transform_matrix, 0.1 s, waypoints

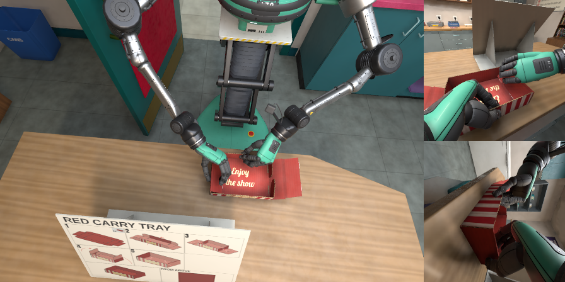R 587 -110 38, 73 7 -68, 0 100 9, 27, tips 15 25 125, 21 66 125, 4 68 125, -12 68 122, -28 70 109. L 497 -15 40, -4 -62 -78, -99 10 -3, 0, tips 15 -40 124, 21 -51 126, 4 -51 125, -12 -47 122, -27 -49 110. Base. Camera 777 -133 765, -41 0 -91, -8 100 4
right matrix: -0.686 -0.004 0.728 0.587 0.065 0.996 0.067 -0.110 -0.725 0.093 -0.682 0.038; gripper: 0.027; thumb: 0.015 0.025 0.125; index: 0.021 0.066 0.125; middle: 0.004 0.068 0.125; ring: -0.012 0.068 0.122; little: -0.028 0.070 0.109
left matrix: -0.098 -0.995 -0.036 0.497 -0.777 0.099 -0.621 -0.015 0.622 -0.033 -0.783 0.040; gripper: 0.000; thumb: 0.015 -0.040 0.124; index: 0.021 -0.051 0.126; middle: 0.004 -0.051 0.125; ring: -0.012 -0.047 0.122; little: -0.027 -0.049 0.110
base: 0.000 0.000 0.000

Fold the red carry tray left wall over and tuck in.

right matrix: -0.699 -0.017 0.715 0.588 0.014 0.999 0.038 -0.110 -0.715 0.036 -0.698 0.034; gripper: 0.025; thumb: 0.015 0.026 0.125; index: 0.020 0.066 0.125; ring: -0.012 0.069 0.122; little: -0.028 0.071 0.109
left matrix: -0.107 -0.994 -0.031 0.497 -0.778 0.103 -0.620 -0.015 0.619 -0.042 -0.784 0.036; gripper: 0.001; thumb: 0.016 -0.073 0.106; index: 0.019 -0.025 0.113; middle: 0.005 -0.049 0.124; ring: -0.011 -0.040 0.118
base: 0.000 0.000 -0.001
